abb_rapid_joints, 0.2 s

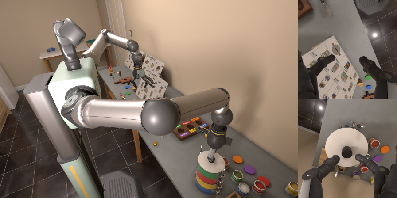R joints 115 48 -128 84 -72 19 84, 584 -394 1027, 2 2 -100, 78 63 3, 33, tips 0 -26 145, 23 98 132, 0 25 147, -23 99 132. L joints 130 60 -123 130 -79 15 134, 412 298 1074, 0 0 -100, -93 37 0, 53, tips 0 36 145, 23 -101 131, 0 -35 146, -23 -103 129. Torso joints 797. Base. Camera 210 -784 1665, 20 81 -55, 96 -28 -7
T_ROB_R: MoveAbsJ [115.3,48.1,-127.8,83.7,-71.7,18.7,84.5], vmax, fine, tool0;
T_ROB_R: g_MoveTo 33.0;
T_ROB_R: Set_thumb [0.0,-26.0,145.0];
T_ROB_R: Set_index [23.0,98.1,132.4];
T_ROB_R: Set_middle [0.0,24.7,146.6];
T_ROB_R: Set_ring [-23.0,99.2,132.2];
T_ROB_L: MoveAbsJ [129.5,59.9,-123.4,129.6,-79.2,15.3,133.7], vmax, fine, tool0;
T_ROB_L: g_MoveTo 52.5;
T_ROB_L: Set_thumb [0.0,35.6,145.1];
T_ROB_L: Set_index [23.0,-100.9,130.7];
T_ROB_L: Set_middle [0.0,-34.6,146.3];
T_ROB_L: Set_ring [-23.0,-102.6,128.8];
Set_torso [797.5];
Set_base [0.0,0.0,0.0];

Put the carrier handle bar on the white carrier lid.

T_ROB_R: MoveAbsJ [117.3,47.8,-127.3,83.2,-74.4,20.1,83.6], vmax, fine, tool0;
T_ROB_R: g_MoveTo 33.3;
T_ROB_R: Set_thumb [0.0,-25.8,145.1];
T_ROB_R: Set_index [23.0,102.4,129.3];
T_ROB_R: Set_middle [0.0,24.7,146.5];
T_ROB_R: Set_ring [-23.0,101.6,130.0];
T_ROB_L: g_MoveTo 52.6;
T_ROB_L: Set_thumb [0.0,36.0,145.1];
T_ROB_L: Set_index [23.0,-102.9,129.1];
T_ROB_L: Set_middle [0.0,-35.1,146.8];
T_ROB_L: Set_ring [-23.0,-102.1,129.3];
